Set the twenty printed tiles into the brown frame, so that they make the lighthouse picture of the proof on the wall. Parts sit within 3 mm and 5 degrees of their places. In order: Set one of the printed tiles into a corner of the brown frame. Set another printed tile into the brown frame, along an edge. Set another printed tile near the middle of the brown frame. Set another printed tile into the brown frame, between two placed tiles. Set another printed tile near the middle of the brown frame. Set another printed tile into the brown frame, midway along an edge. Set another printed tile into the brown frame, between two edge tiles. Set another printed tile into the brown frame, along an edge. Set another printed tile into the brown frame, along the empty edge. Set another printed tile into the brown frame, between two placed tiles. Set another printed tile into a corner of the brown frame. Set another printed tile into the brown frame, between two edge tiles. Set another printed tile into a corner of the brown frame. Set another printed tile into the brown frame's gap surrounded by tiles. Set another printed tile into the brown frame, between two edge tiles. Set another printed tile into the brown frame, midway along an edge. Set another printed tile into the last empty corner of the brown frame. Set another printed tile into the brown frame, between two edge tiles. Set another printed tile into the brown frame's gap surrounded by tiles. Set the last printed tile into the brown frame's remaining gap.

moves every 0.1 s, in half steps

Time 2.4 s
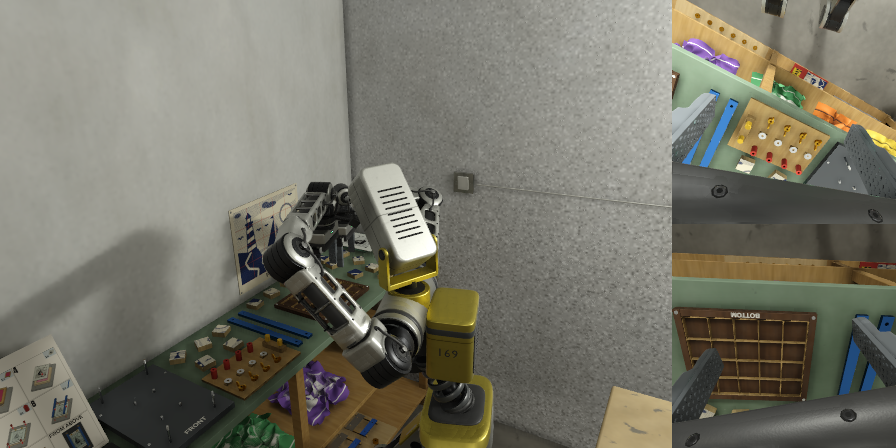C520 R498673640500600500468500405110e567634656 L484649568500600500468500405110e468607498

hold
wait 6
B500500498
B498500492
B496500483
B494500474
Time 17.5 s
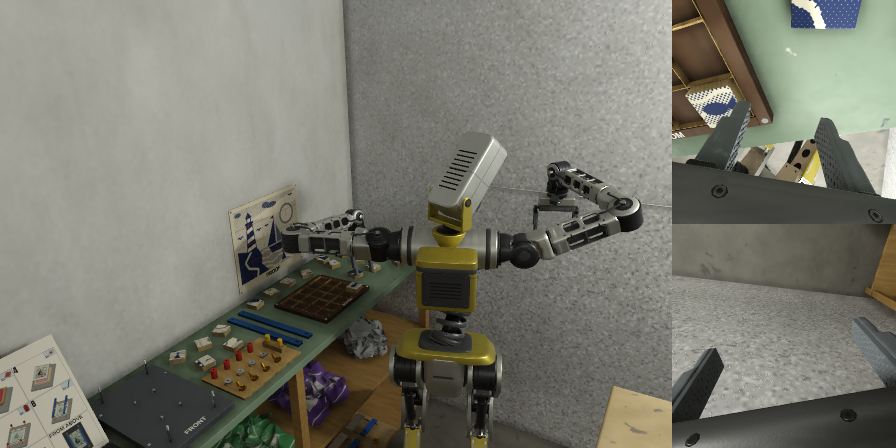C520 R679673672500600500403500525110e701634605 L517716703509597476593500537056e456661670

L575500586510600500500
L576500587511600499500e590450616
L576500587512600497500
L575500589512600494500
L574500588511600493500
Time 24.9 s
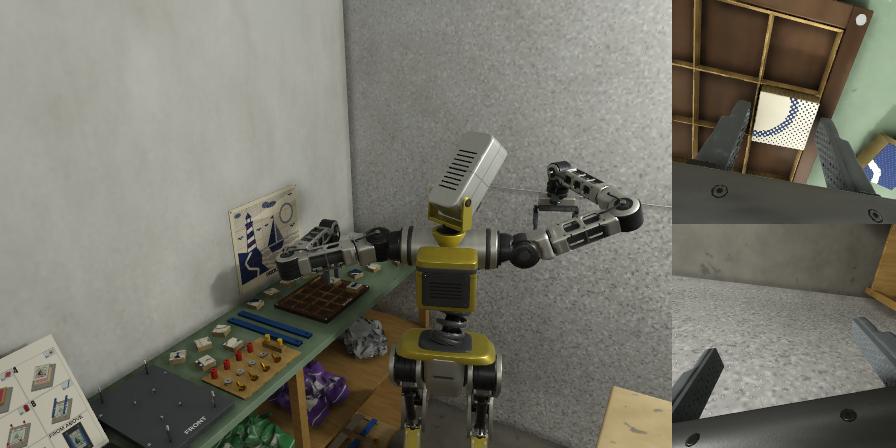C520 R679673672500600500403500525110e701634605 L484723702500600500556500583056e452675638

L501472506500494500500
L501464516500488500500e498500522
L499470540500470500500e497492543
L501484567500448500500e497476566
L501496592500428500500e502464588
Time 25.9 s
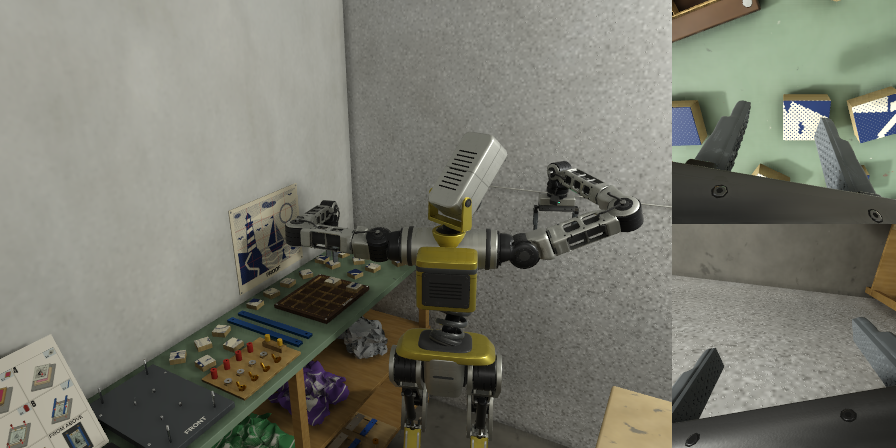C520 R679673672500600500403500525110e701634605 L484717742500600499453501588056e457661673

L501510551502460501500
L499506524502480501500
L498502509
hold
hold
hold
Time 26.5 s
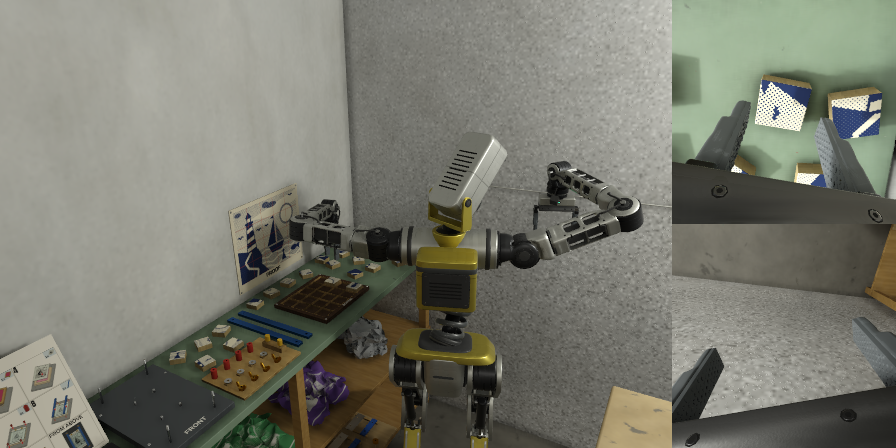C520 R679673672500600500403500525110e701634605 L484718747500600500441500581056e460659679

hold
hold
L500500497
hold
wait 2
L500512500500496500500
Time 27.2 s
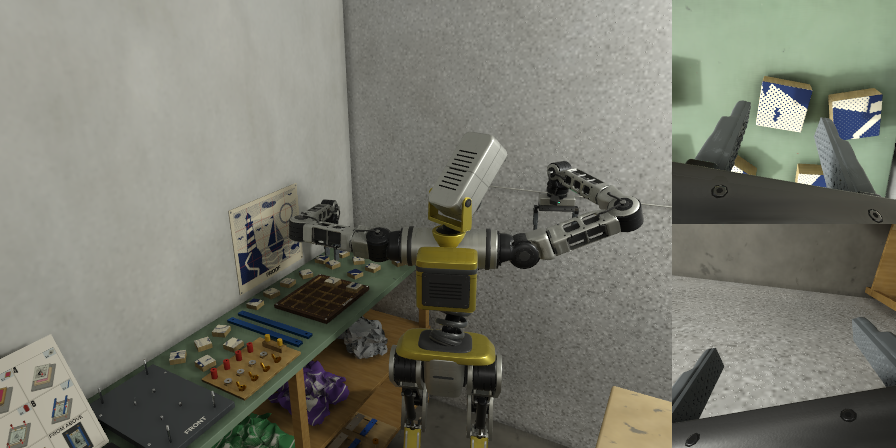C520 R679673672500600500403500525110e701634605 L484718747500600500441500581056e460659679

L501524498500494500500
L501532498500494500500
L500532500
L500524500
L500514500500500500479
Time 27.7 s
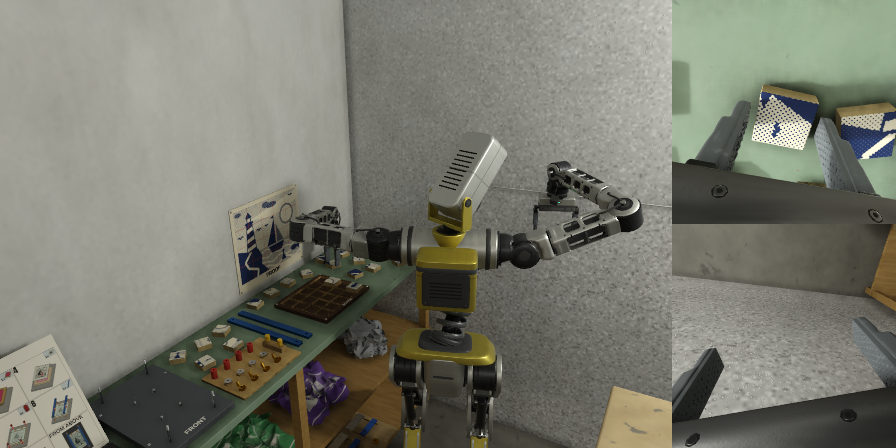C520 R679673672500600500403500525110e701634605 L484725747500600500438500579056e460660679

L500506500
L500504500
hold
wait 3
L500494500
L500482500
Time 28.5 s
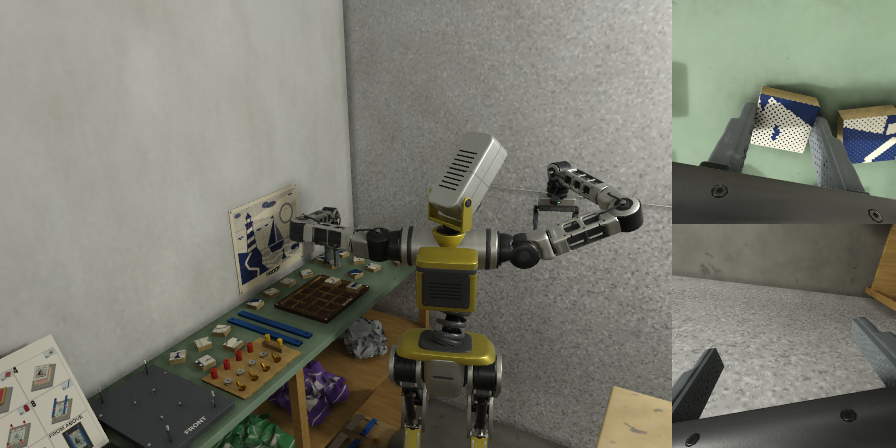C520 R679673672500600500403500525110e701634605 L484726747500600500438500579045e460660679

L500460497501506498500
L497450490500514500500
L492462474500532500500
L490480457500552500500
L487494442498572499500
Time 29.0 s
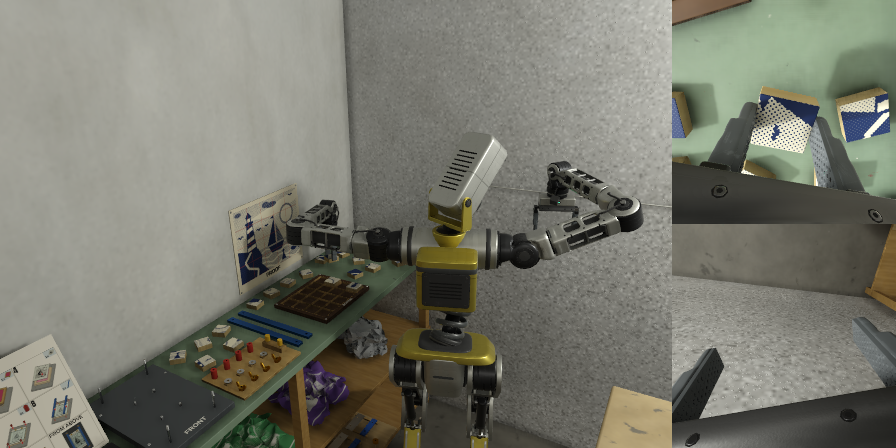C520 R679673672500600500403500525110e701634605 L483716741500600501459499591045e457661673

L486498431498586499500
L482500425500594500500
L483500424500596500500e484534426
L483500424499594502500e489540430
L483502424499594502500e492540425
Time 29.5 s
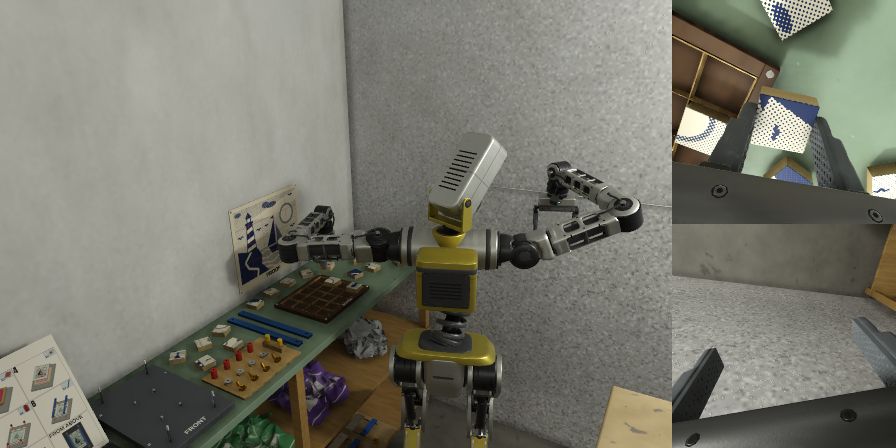C520 R679673672500600500403500525110e701634605 L479716723500600500534499594045e452669654

L482502425500596500500e498534428
L482500425500596500500e502530426
L482500425500596500500e504514420
L483500424499596502500e507494419
L483500424499596502500e511478417
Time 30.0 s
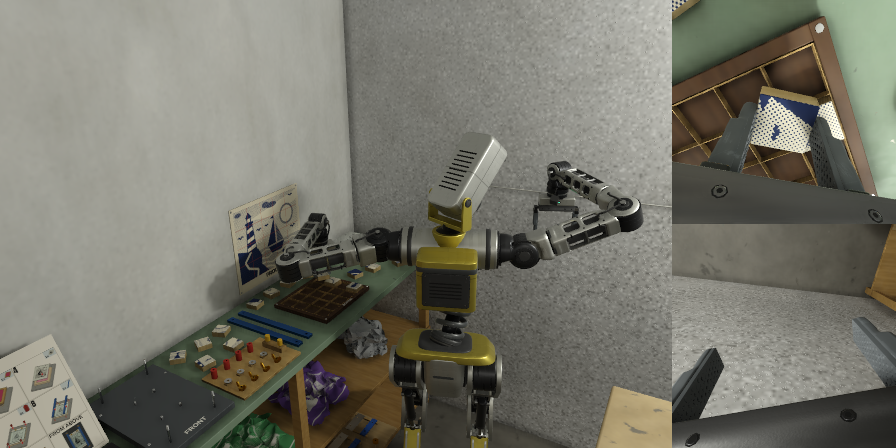C520 R679673672500600500403500525110e701634605 L474716701500600501597500524045e453674632

L484500426498594499500e515478415
L484502429498588499500
L485502438500580500500e524480427
L490504454500560500500e520480445
L494508472500538500500
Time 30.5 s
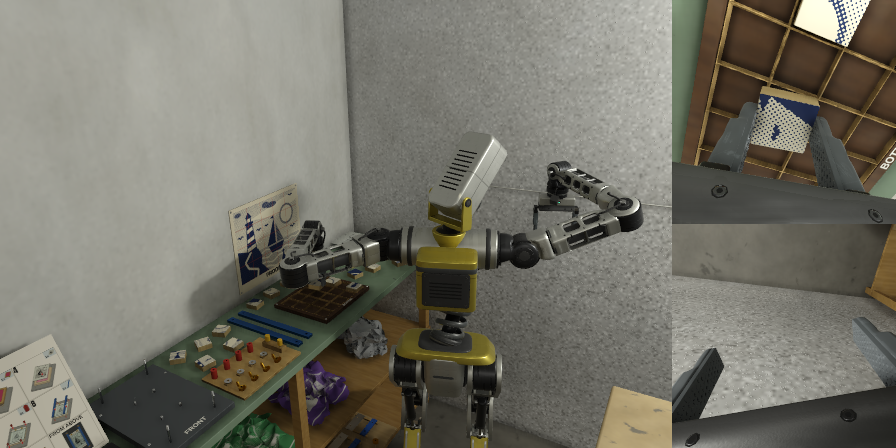C520 R679673672500600500403500525110e701633605 L470717683500600500587500451045e458669612

L497508488500520500500
L499504494
hold
hold
hold
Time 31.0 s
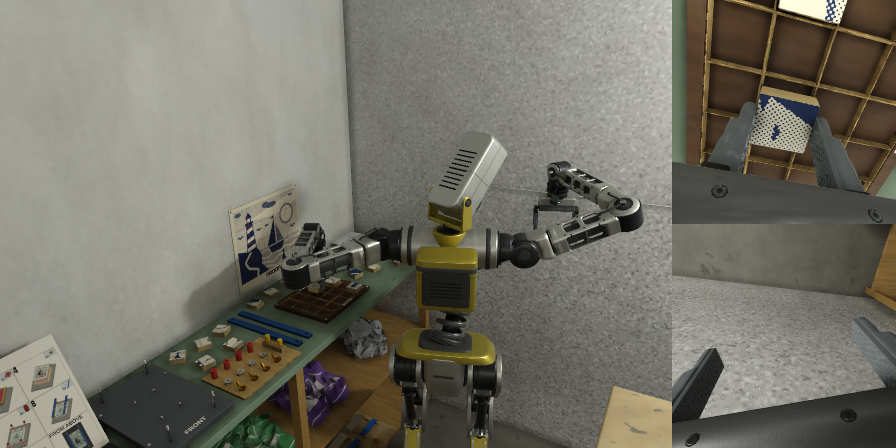C520 R679673672500600500403500525110e701634605 L470718681500600500583500444045e459669610

L500508503
L500518503
L500524503
L502524501
L502518501
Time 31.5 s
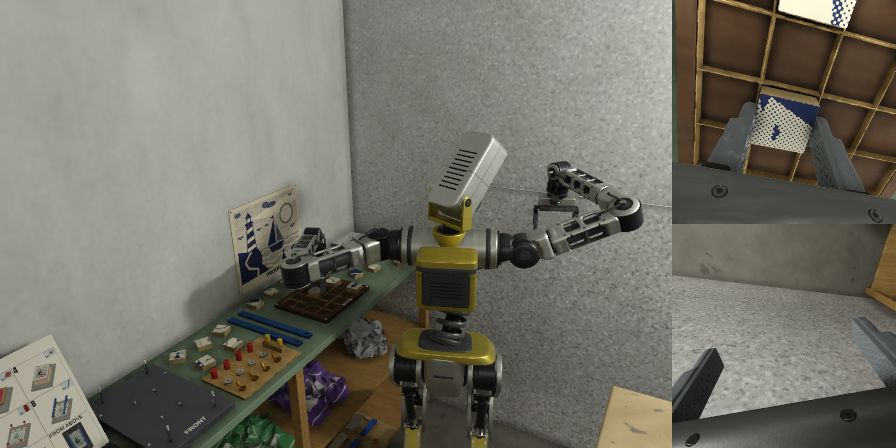C520 R679673672500600500403500525110e701634605 L470722682500600500583500444045e459669610

L500512500498500499511
hold
hold
hold
hold
L500492500
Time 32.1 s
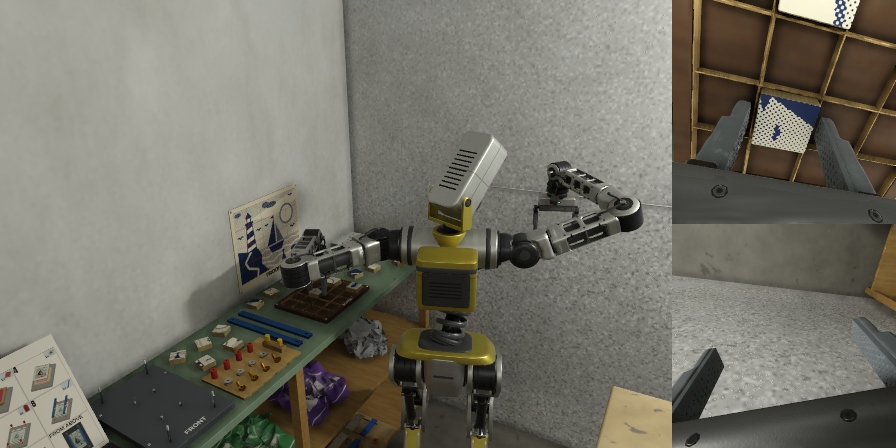C520 R679673672500600500403500525110e701634605 L470724682501600500583499444056e459669611

L500484500
L494470498
L484462495e502502497
L459472488500496500500e507502488
L434486481500494500500e512504479
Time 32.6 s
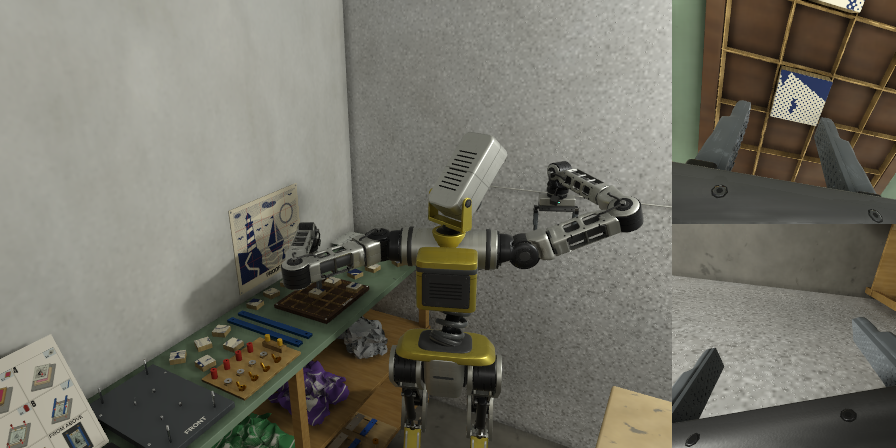C520 R679673672500600500403500525110e701634605 L463717680501600500584499445056e460669609

L411494468499492502500e516502470
L397498460500490503500e517500472
L392500454502488501500e514498478
L393500449500488500500e511500483
L395500443500490500500
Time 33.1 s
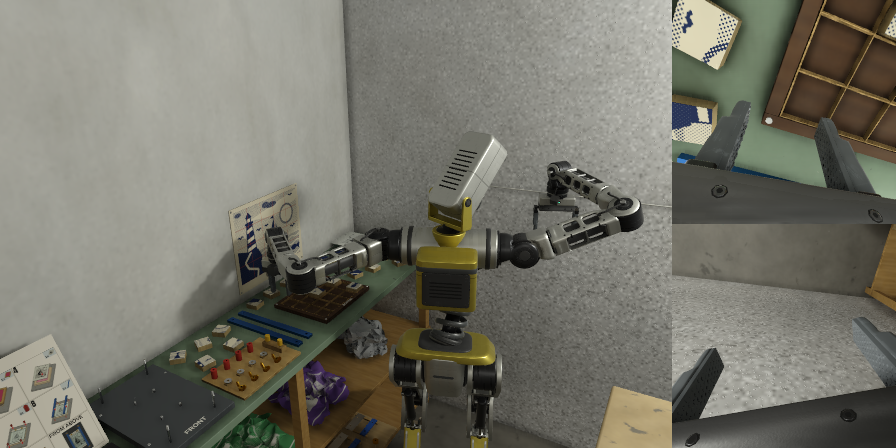C520 R679673672500600500403500525110e701633605 L438716670501600500588499453056e464669603

L398502438499490502500
L402500434500490503500
L405500431500490503500e501500498
L408500426499488502500
L413502422499488502500
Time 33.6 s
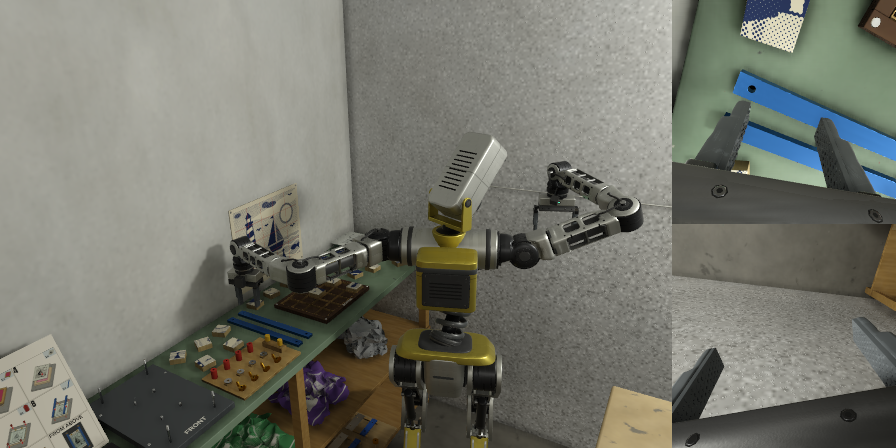C520 R679673672500600500403500525110e701634605 L410716649501600500593499463056e464667602

L417502418499490502500
L421502416499490502500
L432506424500490503500e487500520
L448510437500492503500e487504520
L466508459e489504517
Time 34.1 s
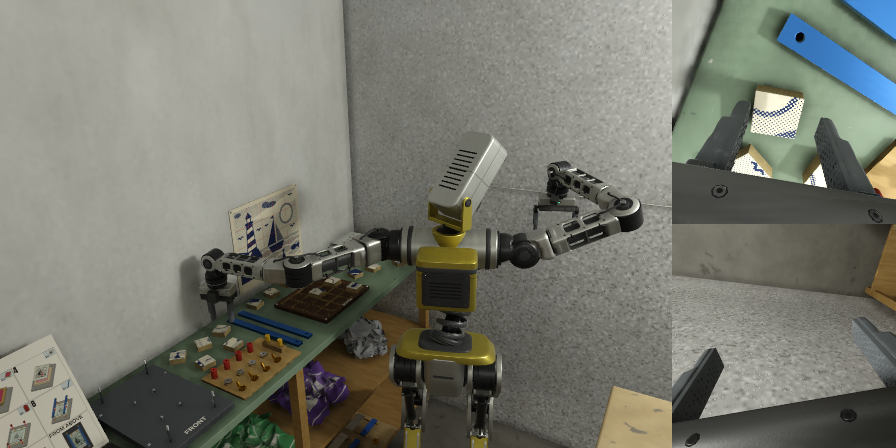C520 R679673672500600500403500525110e701634605 L392718629500600500596500471056e461666606

L482506481e490500513
L494502495
hold
L500500500
hold
L500502500498498499500
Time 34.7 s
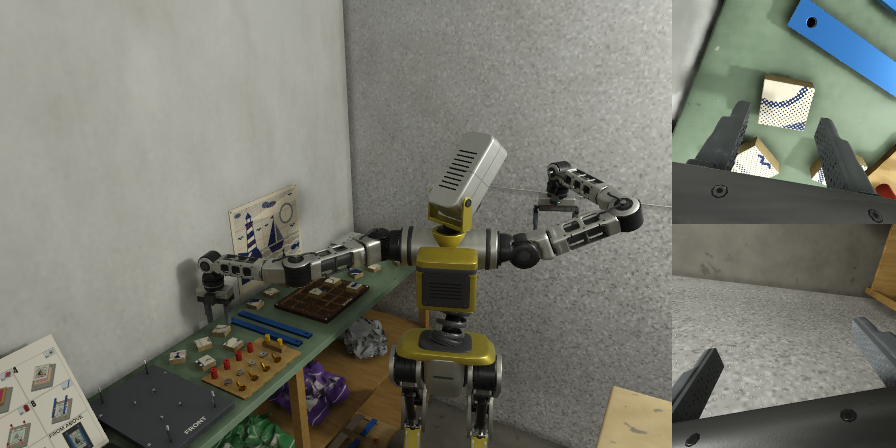C520 R679673672500600500403500525110e701634605 L391718627500600500596500471056e461666607

L502512501500496500500
L500522503500494500500
L500530503500494500500
L500532503
L500524500
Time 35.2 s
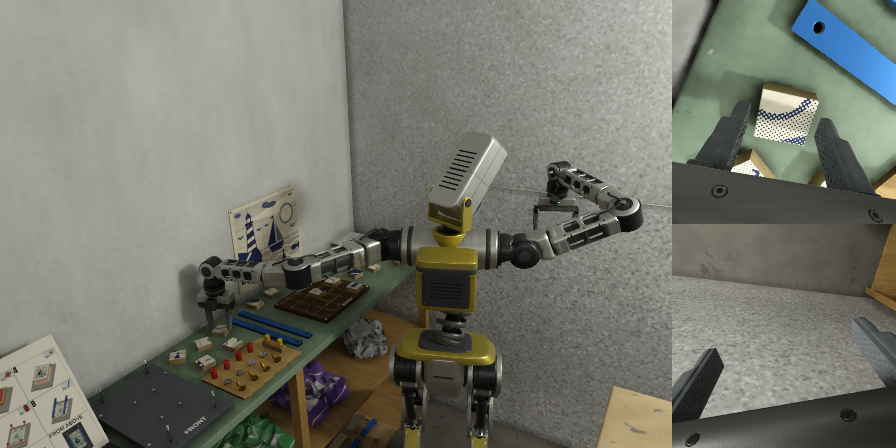C520 R679673672500600500403500525110e701634605 L391723628500600500597500475056e460669608

L501514498500500500479
L500508500
hold
hold
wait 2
L500494500
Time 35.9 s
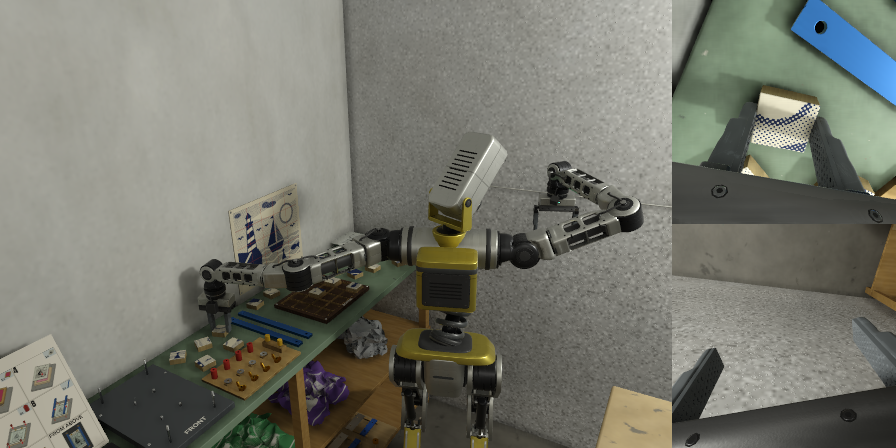C520 R679673672500600500403500525110e701634605 L391726628500600500597500475045e461669608

L500482500
L503462505
L510450516500502500500
L527462537500504500500e505488487
L544480557501506498500e512504481
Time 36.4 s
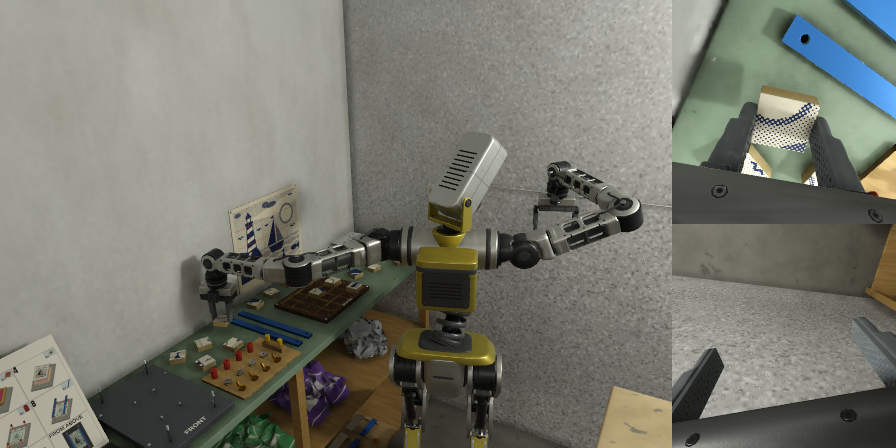C520 R679673672500600500403500525110e701634605 L394717632500600500597500474045e461666606

L562494576501508498500
L575498589500510500500
L585500592500512500500
L589500590500512497500e500508500
L592500587500512497500e497514508
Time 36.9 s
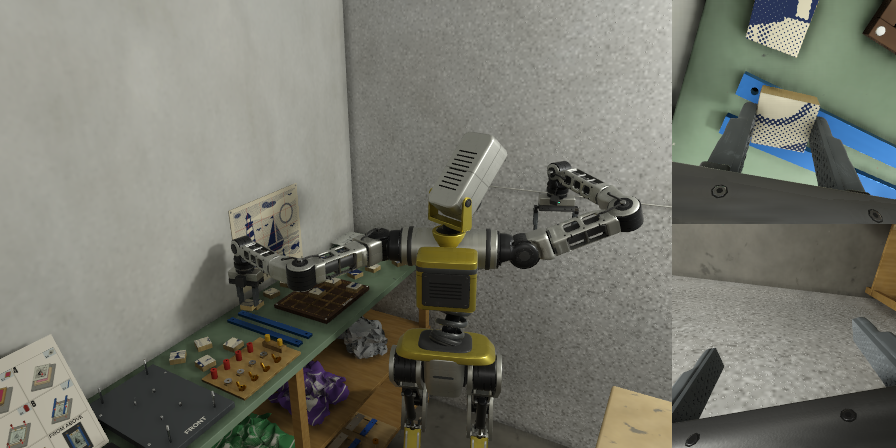C520 R679673672500600500403500525110e701634605 L412716652499600500594501466045e464667602

L594500584501512498500
L598500576501512498500
L600502573501512498500e489508517
L604500571501512498500e485506526
L608500566501512498500e483504532
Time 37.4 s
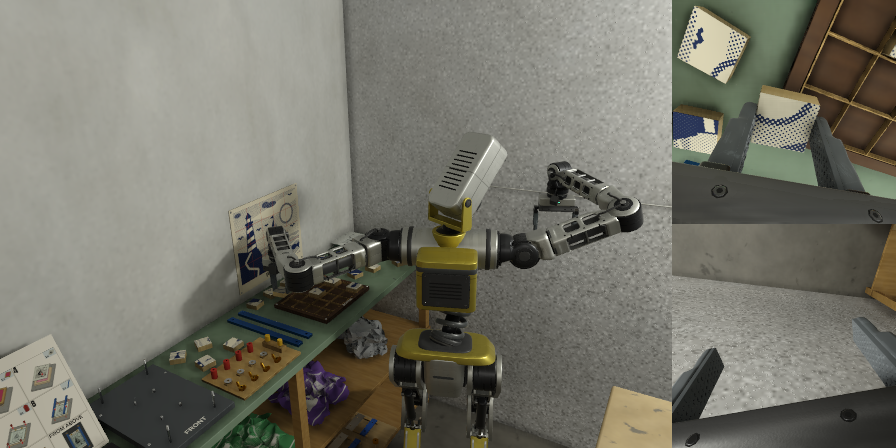C520 R679673672500600500403500525110e701634605 L441716675500600500589500454045e461669606

L610500561500512500500e479498540
L611500556500510500500e477500546
L609502549500510497500e477500553
L599502542500510497500e479500557
L573506529501508498500e486500547
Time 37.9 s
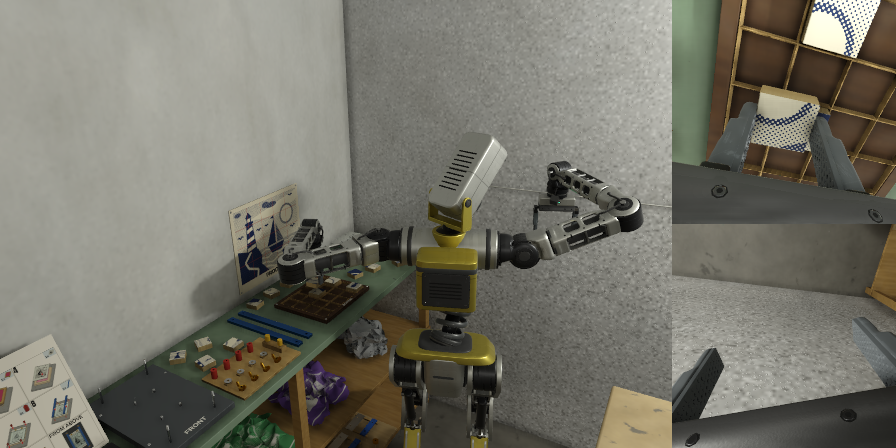C520 R679673672500600500403500525110e701633605 L470717690500600500584500446045e455669619

L546508518e491494531
L522506507e496498515
L506502502
L500500500500502500500
L500502500
